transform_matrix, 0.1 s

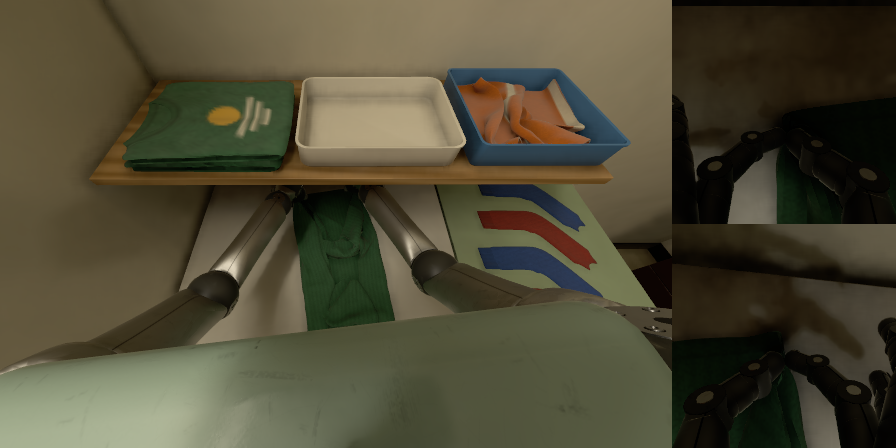R 719 -157 776, 47 -9 -88, 4 -99 12, 0, tips 0 -9 145, 23 78 145, 0 8 148, -23 77 145. L 702 94 774, 47 7 -88, -10 -99 -13, 0, tips 0 10 143, 23 -84 143, 0 -6 146, -23 -86 142. Base. Head -6 59. Camera 123 -8 1512, 51 -6 -86, -11 -99 0
right matrix: 0.881 0.038 0.471 0.719 0.091 -0.992 -0.091 -0.157 0.464 0.123 -0.877 0.776; gripper: 0.000; thumb: 0.000 -0.009 0.145; index: 0.023 0.078 0.145; middle: 0.000 0.008 0.148; ring: -0.023 0.077 0.145
left matrix: 0.875 -0.103 0.473 0.702 -0.152 -0.986 0.067 0.094 0.459 -0.131 -0.879 0.774; gripper: 0.000; thumb: 0.000 0.010 0.143; index: 0.023 -0.084 0.143; middle: 0.000 -0.006 0.146; ring: -0.023 -0.086 0.142
base: 0.000 0.000 0.000
head: -0.110 1.026

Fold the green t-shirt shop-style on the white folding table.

right matrix: 0.881 0.038 0.471 0.718 0.087 -0.993 -0.083 -0.158 0.465 0.114 -0.878 0.776; thumb: 0.000 0.007 0.135; index: 0.023 0.087 0.140; middle: 0.000 -0.020 0.128; ring: -0.023 0.087 0.140
left matrix: 0.876 -0.103 0.471 0.703 -0.148 -0.987 0.060 0.095 0.459 -0.122 -0.880 0.774; thumb: 0.000 -0.004 0.135; index: 0.023 -0.091 0.138; middle: 0.000 0.019 0.129; ring: -0.023 -0.092 0.138
